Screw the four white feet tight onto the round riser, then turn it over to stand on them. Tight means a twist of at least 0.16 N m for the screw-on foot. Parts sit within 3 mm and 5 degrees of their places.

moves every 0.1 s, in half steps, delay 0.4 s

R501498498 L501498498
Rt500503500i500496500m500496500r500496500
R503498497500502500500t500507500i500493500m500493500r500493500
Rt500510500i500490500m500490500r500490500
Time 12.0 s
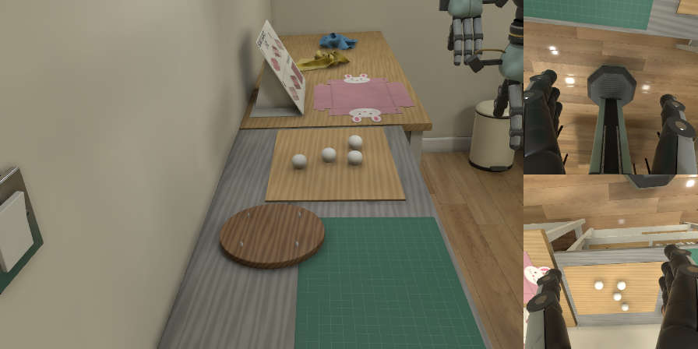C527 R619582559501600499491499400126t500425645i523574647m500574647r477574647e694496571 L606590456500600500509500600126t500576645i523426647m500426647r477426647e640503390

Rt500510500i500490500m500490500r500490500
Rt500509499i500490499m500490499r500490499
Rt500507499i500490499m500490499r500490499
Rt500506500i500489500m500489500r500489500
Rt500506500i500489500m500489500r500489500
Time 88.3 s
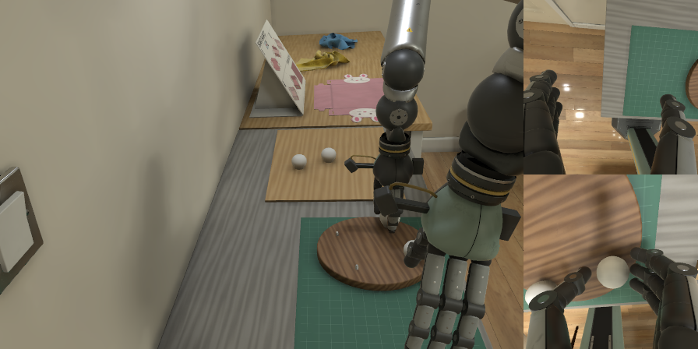C527 R558644470501600500503500600050t500465645i523533647m500533647r477532646e580522523 L538601358475597503511499599126t500576645i523426647m500426647r477426647e604516303

R502498501500474500500
hold
hold
hold
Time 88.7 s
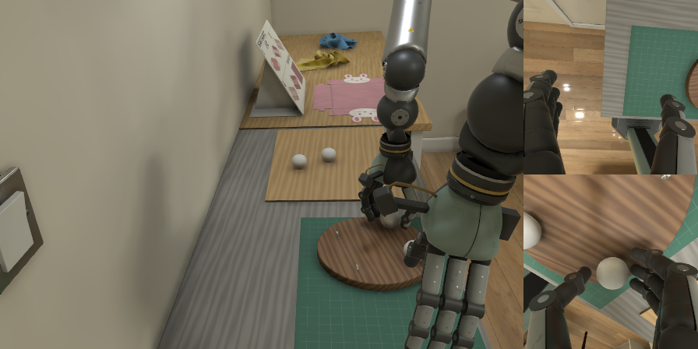C527 R559644471500600500428500570050t500465645i523533647m500533647r477532646e580520522 L538601358475597503511499599126t500576645i523426647m500426647r477426647e604516303

hold
R501498504
R501500504
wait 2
R502498501
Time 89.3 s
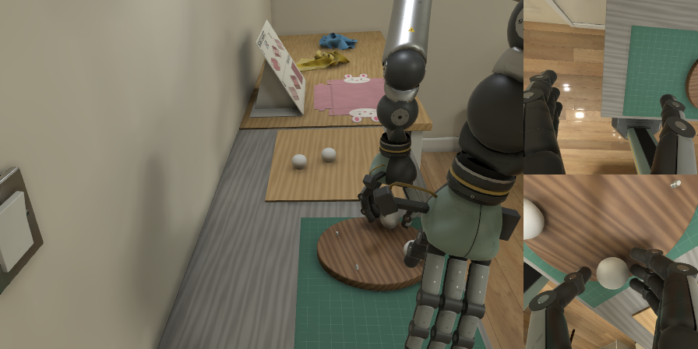C527 R559644471500600500425500566050t500465645i523533647m500533647r477532646e580519521 L538601358475597503511499599126t500576645i523426647m500426647r477426647e604516303

hold
Rt500504500i500497500m500496500r500497501
R502498501501502502500t500507500i500493500m500493500r500494501e499508504
Rt500507500i500490500m500495500r500491500e499514511
R503500503500504500500t500506500i500495500m500494500r500495500e498520515
Rt500506500i500495500m500500499r500495500
R502500501500504500500t500506498i500498499m500496499r500498499
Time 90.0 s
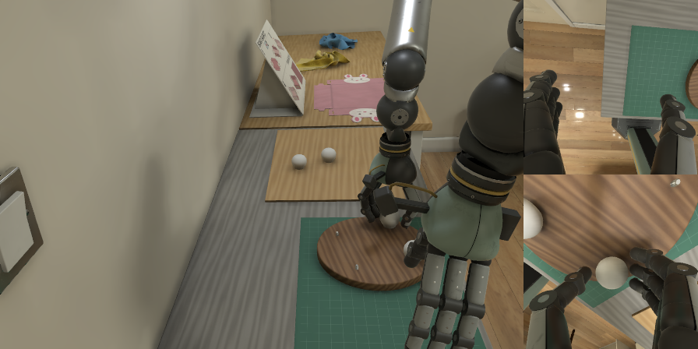C527 R559644471500600500425500566049t500466645i523532647m500532647r477532646e580520521 L538601358475597503511499599126t500576645i523426647m500426647r477426647e604516303

R501498502500516500500t500515495i500493498m500491498r500493498
R499498502498536501500t500520492i500491497m500487497r500491497
R498498501498564501500t500513496i500496499m500489498r500496499
R499498498498594501500t500510497i500498500m500486497r500498500
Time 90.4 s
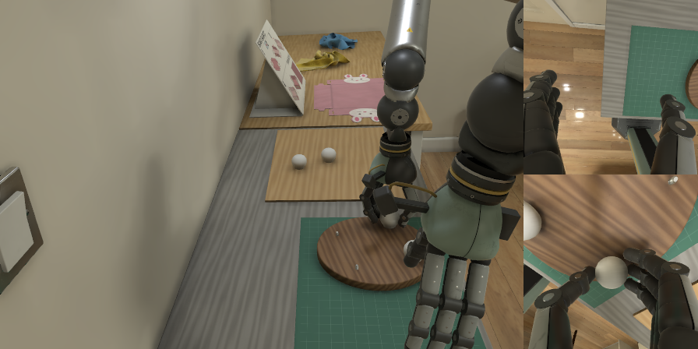C527 R559644471500600500427500568038t500472646i523524647m500529647r477524647e580522524 L538601358475597503511499599126t500576645i523426647m500426647r477426647e604516303

R499496498498612501500t500510497
R500496500498620501500t500512497i500498500m500485497r500498500
R499496502498616499500t500513496i500497500m500484497r500497500e501522510
R499498502498620499500t500514495i500496499r500497499
